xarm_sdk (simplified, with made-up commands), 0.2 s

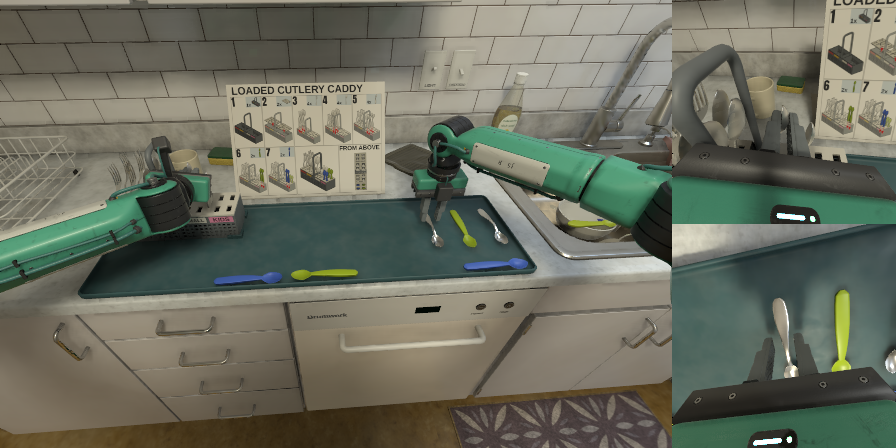R 719 -272 951, 0 0 -100, 1 -100 0, 26. L 768 290 1063, 95 13 -27, 8 -98 -20, 9. Base. Head -3 41. Camera 141 -4 1446, 75 -4 -66, -6 -100 0
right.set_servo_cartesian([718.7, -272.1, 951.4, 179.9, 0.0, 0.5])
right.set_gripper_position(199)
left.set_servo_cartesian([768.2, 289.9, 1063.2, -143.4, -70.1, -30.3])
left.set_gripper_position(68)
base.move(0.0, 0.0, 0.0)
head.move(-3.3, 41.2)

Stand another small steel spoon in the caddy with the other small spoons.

right.set_servo_cartesian([719.0, -271.9, 936.2, 179.9, -0.1, 0.6])
left.set_servo_cartesian([768.3, 287.1, 1045.1, -142.3, -68.7, -31.3])
left.set_gripper_position(0)
base.move(-0.1, 0.1, 0.0)
